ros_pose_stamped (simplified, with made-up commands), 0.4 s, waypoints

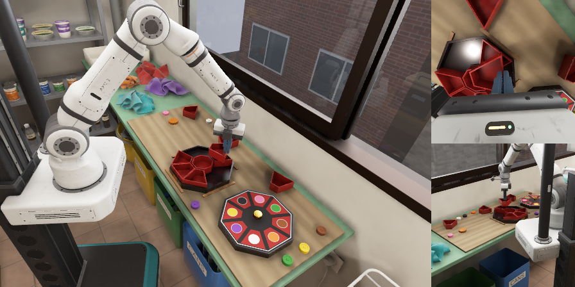R 568 138 932, -1 0 -100, 94 -35 -1, 2. Base. Camera 397 -691 1601, 12 79 -61, 99 -10 6
pose: {position: {x: 0.5683, y: 0.1380, z: 0.9319}, orientation: {x: -0.821, y: -0.572, z: 0.004, w: 0.002}}
gripper: {position: 0.0017}
base: {forward: 0.0000, left: 0.0000, turn_left: 0.000}

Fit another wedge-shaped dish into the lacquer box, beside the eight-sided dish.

pose: {position: {x: 0.5811, y: 0.0960, z: 0.9195}, orientation: {x: -0.810, y: -0.587, z: 0.002, w: 0.000}}
gripper: {position: 0.0000}
